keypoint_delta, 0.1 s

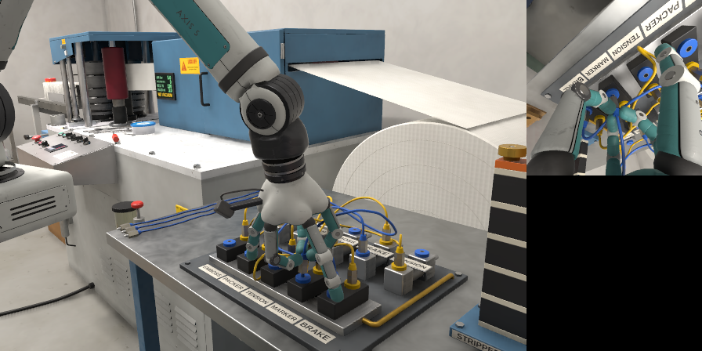R 52 307 632, 17 98 14, 74 -22 64, 10, tips 0 -10 129, 90 -29 145, 10 10 130, -10 10 131, -90 -29 144. Base. Camera 1189, -1 26 97, 100 3 0

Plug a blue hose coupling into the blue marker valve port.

R508501508480500485474508479t500497502i510497494m496499499r503498499l490497495 B500500500
